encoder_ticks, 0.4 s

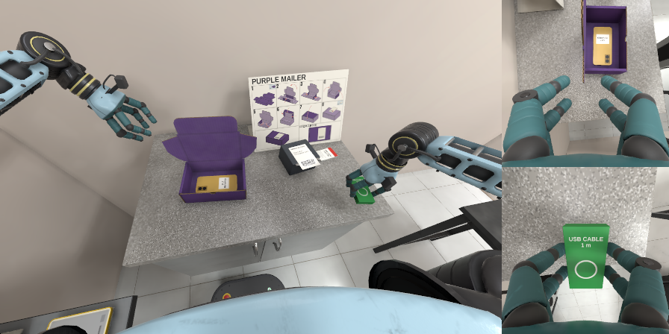R joints 82 99 -94 123 -95 79 -57, 344 -417 81, 1 0 -100, -16 -99 0, 46, tips 19 -30 131, 19 32 131, -19 32 131, -19 -31 131. L joints 101 44 -96 62 -55 88 -167, 572 234 237, -4 -50 -87, -100 9 0, 39, tips 19 28 131, 19 -28 131, -19 -28 131, -19 28 131. Torso joints 740. Base. Camera 127 -13 563, 60 -10 -79, -16 -99 0
2985,3177,980,3443,963,2948,1401,46,19,-30,131,19,32,131,-19,32,131,-19,-31,131,3198,2554,959,2752,1423,3055,152,39,19,28,131,19,-28,131,-19,-28,131,-19,28,131,740,0,0,2048

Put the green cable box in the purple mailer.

3024,3050,1074,3457,1025,3073,1802,31,19,-20,129,19,16,128,-19,17,128,-19,-16,128,3196,2552,958,2750,1423,3054,151,39,19,28,132,19,-28,132,-19,-28,132,-19,28,132,741,0,0,2048
